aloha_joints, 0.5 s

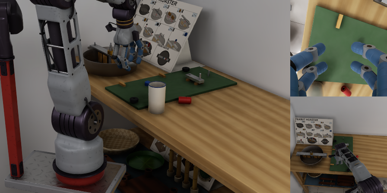R joints 12 -18 127 0 59 10, 641 -68 119, 20 -4 -98, 91 -37 20, 41, tips 18 -28 146, 18 28 147, -18 29 146, -18 -28 147. Torso joints 173. Camera -901 -531 656, 89 23 -38, 26 -97 2
[0.208, -0.308, 2.212, 0.000, 1.028, 0.175, 0.32, 0.018, -0.028, 0.146, 0.018, 0.028, 0.147, -0.018, 0.029, 0.146, -0.018, -0.028, 0.147, 0.173]

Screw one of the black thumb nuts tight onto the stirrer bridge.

[0.465, -0.370, 2.363, -0.053, 1.072, -0.371, 0.33, 0.018, -0.029, 0.146, 0.018, 0.029, 0.147, -0.018, 0.029, 0.146, -0.018, -0.028, 0.146, 0.173]
